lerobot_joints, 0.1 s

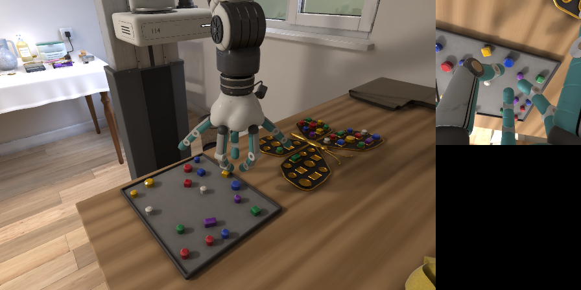R joints 10 46 100 0 34 25, 591 -96 81, 0 0 -100, 81 -58 0, 29, tips 0 -22 146, 113 -37 129, 13 18 147, -13 18 146, -113 -37 129. Torso joints 744. Camera 931 -385 385, -70 50 -52, 59 81 -2
{"j1.pos": 10.4, "j2.pos": 46.1, "j3.pos": 100.1, "j4.pos": 0.2, "j5.pos": 33.7, "j6.pos": 25.1, "grip.pos": 18, "thumb_x.pos": 0.0, "thumb_y.pos": -22.5, "thumb_z.pos": 146.5, "index_x.pos": 113.1, "index_y.pos": -36.6, "index_z.pos": 128.7, "middle_x.pos": 13.2, "middle_y.pos": 18.2, "middle_z.pos": 146.9, "ring_x.pos": -13.1, "ring_y.pos": 18.4, "ring_z.pos": 146.4, "little_x.pos": -112.9, "little_y.pos": -36.5, "little_z.pos": 128.8, "t1.pos": 744.3}

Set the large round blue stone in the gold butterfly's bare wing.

{"j1.pos": 10.3, "j2.pos": 48.1, "j3.pos": 99.4, "j4.pos": 0.2, "j5.pos": 32.4, "j6.pos": 25.1, "grip.pos": 18, "thumb_x.pos": 0.0, "thumb_y.pos": -22.0, "thumb_z.pos": 146.8, "index_x.pos": 113.2, "index_y.pos": -36.5, "index_z.pos": 128.6, "middle_x.pos": 13.2, "middle_y.pos": 18.3, "middle_z.pos": 146.9, "ring_x.pos": -13.6, "ring_y.pos": 17.9, "ring_z.pos": 147.1, "little_x.pos": -113.0, "little_y.pos": -36.4, "little_z.pos": 128.7, "t1.pos": 744.2}
